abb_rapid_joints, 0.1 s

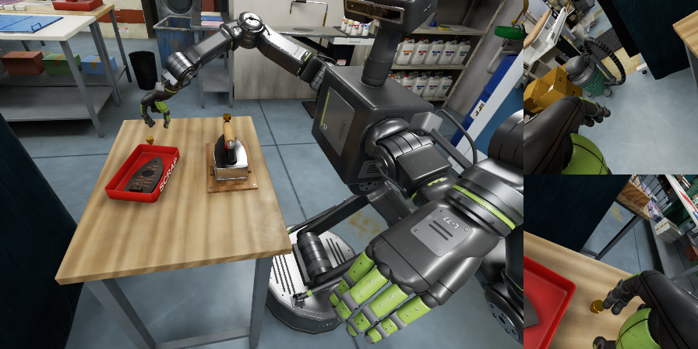R joints 117 32 -124 83 -101 63 -104, 623 -229 948, -1 -1 -100, 93 -38 -1, 36, tips 15 21 124, 23 72 126, 6 72 125, -10 40 66, -21 39 59. L joints -25 77 85 120 87 -115 27, 270 479 1099, 1 0 -100, -97 -26 -1, 96, tips 15 12 123, 21 -106 124, 4 -106 125, -13 -107 122, -28 -104 102. Torso joints 336. Base. Camera 462 596 1406, -20 -73 -65, -98 20 6
T_ROB_R: MoveAbsJ [116.9,32.1,-124.2,82.5,-101.3,62.7,-104.1], vmax, fine, tool0;
T_ROB_R: g_MoveTo 36.2;
T_ROB_R: Set_thumb [15.0,21.0,124.2];
T_ROB_R: Set_index [23.3,72.1,125.9];
T_ROB_R: Set_middle [6.2,72.2,125.3];
T_ROB_R: Set_ring [-9.8,40.0,65.7];
T_ROB_R: Set_little [-21.0,39.2,59.5];
T_ROB_L: MoveAbsJ [-25.0,77.2,84.6,120.0,86.7,-115.0,26.8], vmax, fine, tool0;
T_ROB_L: g_MoveTo 96.0;
T_ROB_L: Set_thumb [15.0,12.0,123.1];
T_ROB_L: Set_index [21.1,-105.7,124.2];
T_ROB_L: Set_middle [4.0,-106.2,125.3];
T_ROB_L: Set_ring [-12.6,-106.9,121.5];
T_ROB_L: Set_little [-28.2,-104.4,102.2];
Set_torso [335.8];
Set_base [0.0,0.0,0.0];

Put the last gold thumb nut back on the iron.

T_ROB_R: MoveAbsJ [110.8,35.5,-120.4,74.2,-95.9,50.5,-131.2], vmax, fine, tool0;
T_ROB_R: Set_thumb [14.3,20.6,124.2];
T_ROB_R: Set_index [23.2,72.0,125.9];
T_ROB_R: Set_middle [6.2,72.5,125.4];
T_ROB_R: Set_ring [-9.8,40.0,65.8];
T_ROB_R: Set_little [-21.1,38.6,59.0];
T_ROB_L: MoveAbsJ [-25.0,77.1,84.6,119.9,86.7,-115.0,26.7], vmax, fine, tool0;
